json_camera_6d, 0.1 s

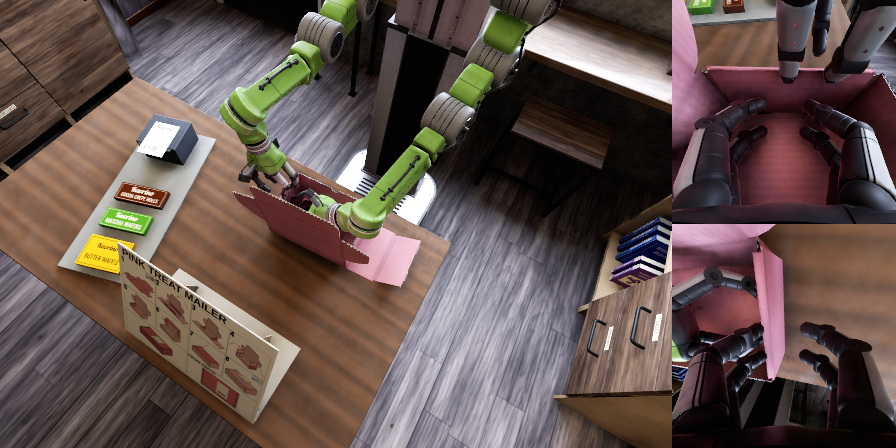R -154 -99 942, 16 54 82, -87 -31 38, 39, tips 19 -29 147, 18 26 146, -18 26 146, -18 -30 146. L -119 -37 970, -75 -10 65, 47 -78 42, 40, tips 18 28 146, 18 -29 147, -18 -28 147, -18 27 147. Base. Camera 880, 3 -46 -89
{"right": {"position": [-0.154, -0.099, 0.942], "rotation": [-0.462, 0.778, -0.425, -0.872, -0.313, 0.376], "gripper": 0.039, "thumb": [0.019, -0.029, 0.147], "index": [0.018, 0.026, 0.146], "middle": [-0.018, 0.026, 0.146], "ring": [-0.018, -0.030, 0.146]}, "left": {"position": [-0.119, -0.037, 0.970], "rotation": [-0.466, -0.618, -0.634, 0.465, -0.780, 0.418], "gripper": 0.040, "thumb": [0.018, 0.028, 0.146], "index": [0.018, -0.029, 0.147], "middle": [-0.018, -0.028, 0.147], "ring": [-0.018, 0.027, 0.147]}, "base": [0.000, 0.000, 0.000]}

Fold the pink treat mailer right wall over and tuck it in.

{"right": {"position": [-0.156, -0.102, 0.941], "rotation": [-0.462, 0.781, -0.419, -0.873, -0.318, 0.370], "gripper": 0.026, "thumb": [0.019, -0.023, 0.145], "index": [0.018, 0.019, 0.144], "middle": [-0.018, 0.019, 0.145], "ring": [-0.018, -0.020, 0.145]}, "left": {"position": [-0.119, -0.036, 0.976], "rotation": [-0.470, -0.618, -0.630, 0.469, -0.780, 0.415], "gripper": 0.043, "thumb": [0.018, 0.028, 0.146], "index": [0.018, -0.031, 0.147], "middle": [-0.018, -0.031, 0.147], "ring": [-0.018, 0.034, 0.148]}, "base": [0.000, 0.000, 0.000]}
